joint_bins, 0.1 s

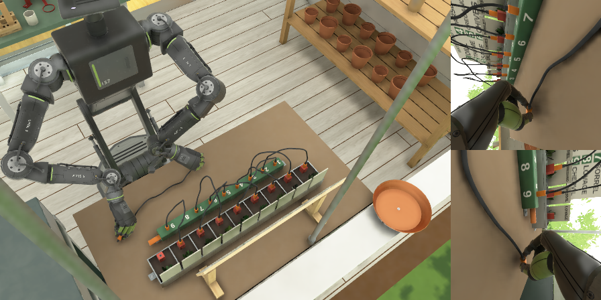R joints 67 45 -104 104 7 -70 51, 530 -260 821, 28 -59 -75, 91 42 2, 0, tips 12 36 124, 18 58 125, 7 44 66, -10 41 58, -21 40 53. L joints 81 8 -123 96 52 -106 101, 421 144 821, -18 63 -75, -96 -28 -1, 1, tips 15 -35 124, 16 -58 126, 6 -44 66, -10 -40 58, -21 -40 53. Torso joints 443. Base. Camera 1132 -247 2206, -43 31 -85, 56 83 3

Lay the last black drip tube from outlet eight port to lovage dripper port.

130 132 131 129 139 138 128 0 129 126 128 128 130 128 128 128 127 128 128 128 128 128 128 132 133 128 136 126 136 136 0 128 128 128 128 128 128 128 128 127 128 128 128 128 128 128 128 128 128 128
